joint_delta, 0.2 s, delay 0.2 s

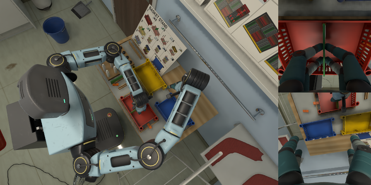R joints 113 19 -91 59 -75 107 132, 555 -130 364, 0 0 -100, 0 100 0, 112, tips 19 -66 131, 19 66 131, -19 66 131, -19 -66 131. L joints 80 8 -95 94 -101 85 6, 388 -54 77, 0 1 -100, 17 -99 -1, 0, tips 19 6 130, 19 -8 131, -19 -8 131, -19 6 131. Torso joints 757. Base. Camera 271 -231 1066, 16 27 -95, 92 -39 4

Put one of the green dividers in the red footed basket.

L493498493495493492499500t500489494i500518490m500517491r500483491 B500500500
